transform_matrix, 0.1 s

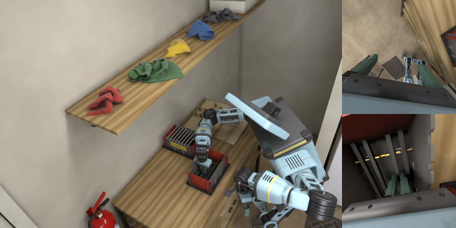R 485 -96 867, -1 0 -100, 76 -66 -1, 9. L 365 318 1085, 0 0 -100, 0 -100 0, 110. Base. Camera 643 1025 2275, 0 -79 -62, -98 11 -14
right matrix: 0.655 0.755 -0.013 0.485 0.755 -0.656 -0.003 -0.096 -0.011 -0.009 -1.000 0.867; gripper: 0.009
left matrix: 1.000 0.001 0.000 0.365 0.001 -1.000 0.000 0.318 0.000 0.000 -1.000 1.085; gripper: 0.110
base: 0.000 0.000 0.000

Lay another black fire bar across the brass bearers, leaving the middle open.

right matrix: 0.655 0.755 -0.013 0.484 0.755 -0.656 -0.003 -0.095 -0.011 -0.008 -1.000 0.867; gripper: 0.024
left matrix: 1.000 0.001 0.000 0.365 0.001 -1.000 0.000 0.318 0.000 0.000 -1.000 1.084
